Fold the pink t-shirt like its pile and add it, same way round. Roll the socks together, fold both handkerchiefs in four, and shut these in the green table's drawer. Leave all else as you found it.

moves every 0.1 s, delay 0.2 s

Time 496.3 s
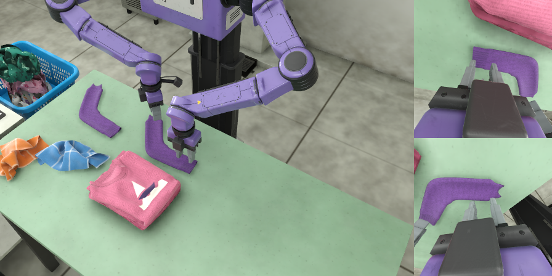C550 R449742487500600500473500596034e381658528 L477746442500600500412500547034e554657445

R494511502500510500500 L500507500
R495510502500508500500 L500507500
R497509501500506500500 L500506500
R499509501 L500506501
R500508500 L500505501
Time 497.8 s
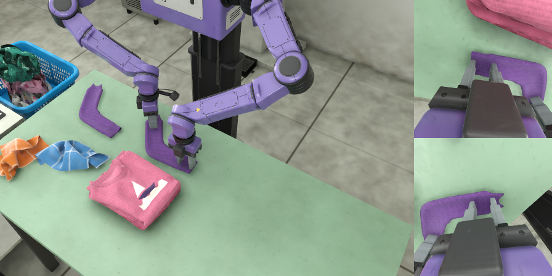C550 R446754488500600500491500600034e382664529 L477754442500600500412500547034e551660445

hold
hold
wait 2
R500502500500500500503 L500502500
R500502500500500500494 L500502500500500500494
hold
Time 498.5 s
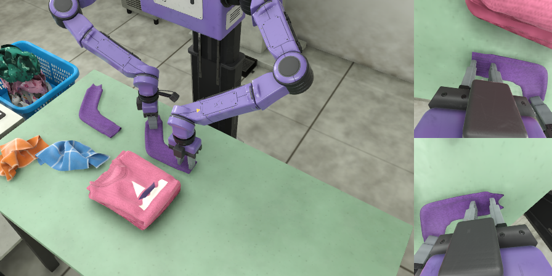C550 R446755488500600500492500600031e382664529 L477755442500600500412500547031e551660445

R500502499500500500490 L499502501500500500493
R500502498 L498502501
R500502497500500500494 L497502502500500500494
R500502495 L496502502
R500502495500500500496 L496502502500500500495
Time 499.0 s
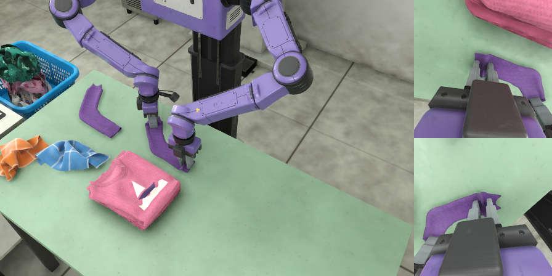C550 R446755488500600500492500600013e382664529 L477755443500600500412500547012e551660445

R500502494 L495502502
R500502495500500500495 L496502501500500500495
R500502496 L496502501
R500502497
hold
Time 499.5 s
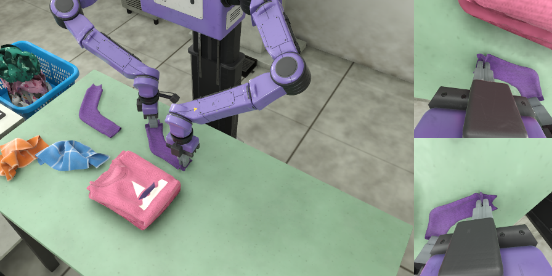C550 R446755486500600500492500600003e383664528 L475755444500600499412500547003e549660445

hold
hold
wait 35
R498495500 L498495501
R497488501 L497487502e503497500
R495479503 L495479503e504493499
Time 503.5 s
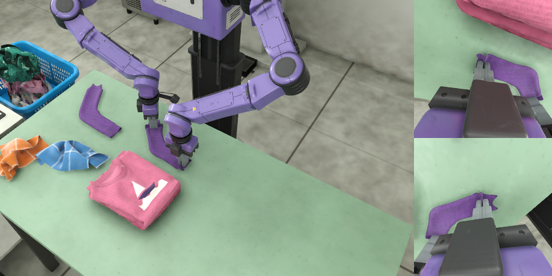C550 R446754486500600500492500600003e383664528 L474754444500600500412500547003e549660445

R494474505 L494474504500501500500e503493499
R493473508 L492473506
R491474508e487486508 L490474507500501500500
R488480509 L487480508501501500500
R485485509 L484485509
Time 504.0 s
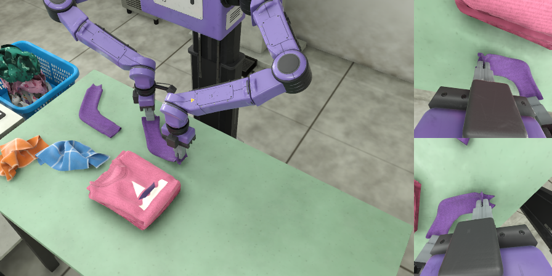C550 R444744488500600499492501600003e378657530 L471744446500600499412500548003e549657444

R478490514 L476490514501502500500
R471492518501501500500e477490525 L468492518500502500500
R462494524501502500500e472492535 L458493522500503500500e459504495
R455495528e470492544 L451494525500503500500e452506497
R450495532500503500500e470491552 L445495529500503500500e446505500
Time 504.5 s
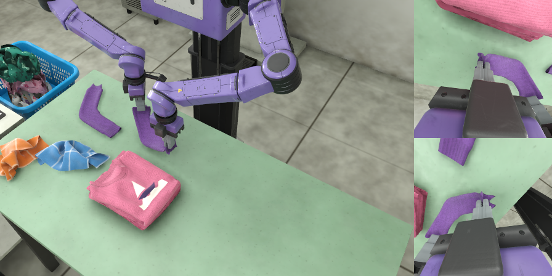C550 R433738495500600500493500600003e369653540 L460738452500600500413500550003e539656442

R448496533500503500500e473490557 L443496530500503501500e443505504
R449497533501503501500e478491558 L444496530500503501500e443506508
R452498531501503501500e484493557 L446497528e446506512
R456500529 L451499526500502501500e450506515
R459501527501502500500 L454501525500502501500e454505517
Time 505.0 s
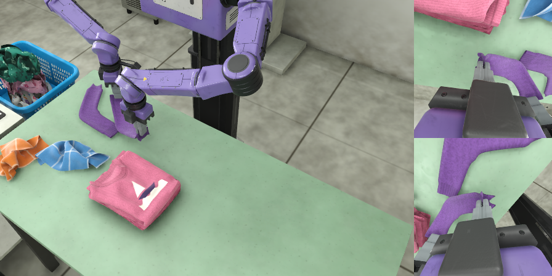C550 R410737509500600500498501600003e357649565 L435737465501600500416500554003e513659444

R460504526500502500500 L456503524500503501500e457507520
R461505525500502500500 L457505524e458508523
R463508524500502501500 L459507523499502501500e462509525
R467509522501502501500 L463509521499502501500e465509526
R474510518 L470510516
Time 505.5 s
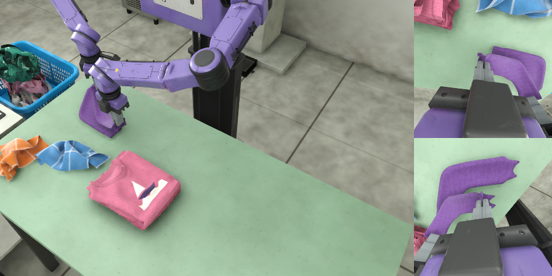C550 R392738521501600499501501600003e356647588 L415738477501600500417500556003e493662454

R482511513 L479511511
R489513509 L487513506
R494515506 L493515504
R497517504 L497517504
R499518503 L498518503
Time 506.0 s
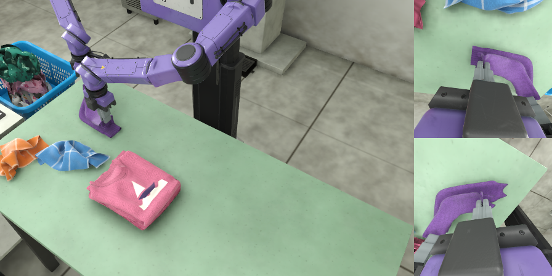C550 R384744527500600500502500600003e357648595 L406743482500600500418500557003e484665462

R500517503 L499516503e498511507
R500514503 L500514502
R500508502
L500504501
L500501501
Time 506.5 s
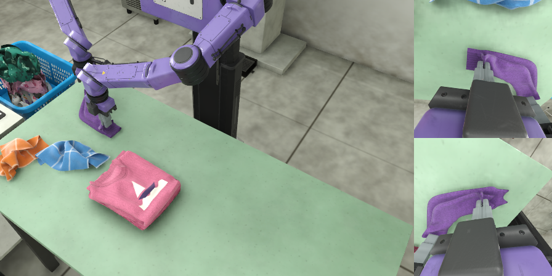C550 R384751528500600500502500600003e357650593 L405750483500600500418500557003e483668465

hold
hold
R500502500 L500502500
R499504500 L499504499
R498506501 L498507499
R498506501500501500510 L498507499
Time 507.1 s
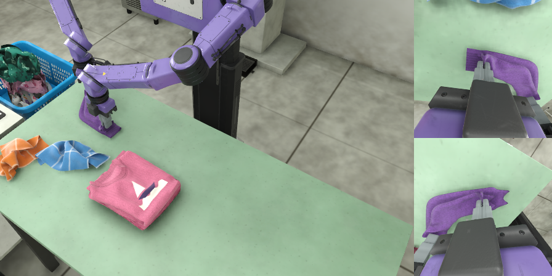C550 R384751528500600500502500600003e357650593 L405751484500600500418500557003e483669465

R498505501500501500503 L499506499
R498503501 L500503499500500500510
R499501503500500500497 L501502498500500500508
R499500504500500500515 L503501498500500500505
R500500505 L504500497
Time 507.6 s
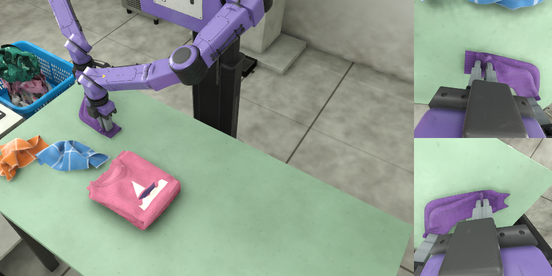C550 R383753529500600500503500600010e357650593 L404753483500600500418500557012e482670467

R500500506500500500507 L505500496500500500508
R501500506 L505500496
R501500506500500500507 L505500497500500500506
L504499498
R501499503 L503498498
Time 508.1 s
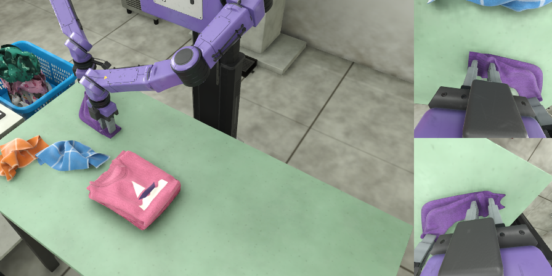C550 R383753532500600500503500600033e357650595 L406753482500600500418500558032e484669465

R500495501 L502494499
R500491500500500500503 L501490499
R500487500 L500485500e503496495
R501485500 L500482500
R501484501 L502481500
